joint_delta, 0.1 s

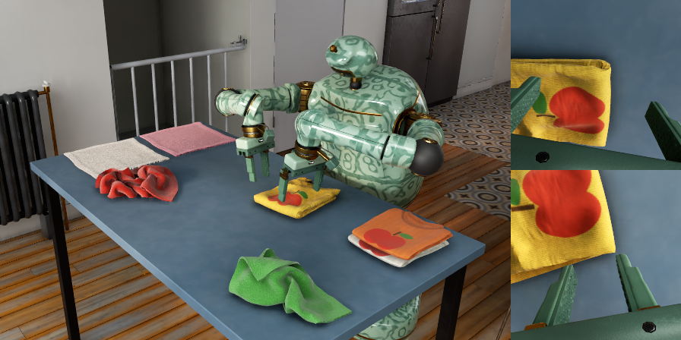R joints 115 17 -77 89 -122 117 120, 563 -16 884, -2 17 -99, 100 7 -1, 42. L joints 120 40 -84 102 -112 111 112, 552 143 885, -1 -18 -98, 100 -10 1, 110. Torso joints 119. Base. Camera 1545 1132 1553, -59 -70 -40, -77 64 0

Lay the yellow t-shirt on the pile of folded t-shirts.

R498497500499499498503500 L498500502501497498517501 B500500500
